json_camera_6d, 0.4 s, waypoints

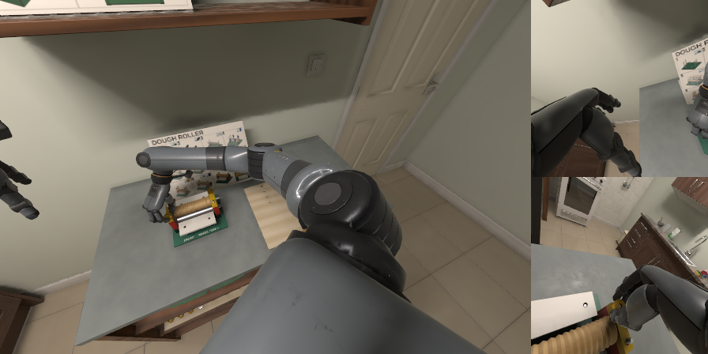R -362 141 663, -1 69 73, -39 67 -63, 15, tips 17 31 123, 25 62 124, 6 63 125, -13 42 57. L -476 38 348, 0 68 73, 80 44 -41, 96, tips 17 13 122, 29 -106 123, 6 -107 125, -18 -107 121. Base. Head -53 47. Camera 711, 0 -68 -73
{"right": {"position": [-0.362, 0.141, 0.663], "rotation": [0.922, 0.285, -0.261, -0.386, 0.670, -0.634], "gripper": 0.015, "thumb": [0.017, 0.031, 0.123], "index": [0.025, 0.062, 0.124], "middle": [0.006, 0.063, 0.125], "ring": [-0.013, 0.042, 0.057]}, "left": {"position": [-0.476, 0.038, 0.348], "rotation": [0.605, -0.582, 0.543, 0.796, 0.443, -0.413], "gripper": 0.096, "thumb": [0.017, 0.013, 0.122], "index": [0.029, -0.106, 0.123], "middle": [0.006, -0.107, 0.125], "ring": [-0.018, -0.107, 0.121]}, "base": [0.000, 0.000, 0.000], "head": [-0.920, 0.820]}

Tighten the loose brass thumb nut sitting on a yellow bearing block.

{"right": {"position": [-0.362, 0.141, 0.662], "rotation": [0.717, 0.507, -0.478, -0.697, 0.522, -0.491], "gripper": 0.000, "thumb": [0.020, 0.057, 0.113], "index": [0.024, 0.050, 0.120], "middle": [0.006, 0.049, 0.118], "ring": [-0.013, 0.041, 0.058]}, "left": {"position": [-0.476, 0.038, 0.348], "rotation": [0.605, -0.582, 0.543, 0.796, 0.443, -0.412], "gripper": 0.096, "thumb": [0.017, 0.013, 0.122], "index": [0.029, -0.106, 0.123], "middle": [0.006, -0.107, 0.125], "ring": [-0.018, -0.107, 0.121]}, "base": [0.000, 0.000, 0.000], "head": [-0.920, 0.820]}
